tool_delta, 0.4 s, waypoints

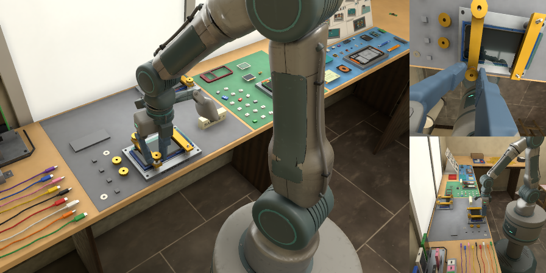R -73 692 663, 0 100 0, 87 0 49, 24. Base. Camera 760, 4 68 73, 100 -6 0

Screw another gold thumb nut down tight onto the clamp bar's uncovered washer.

R500501505500500500490
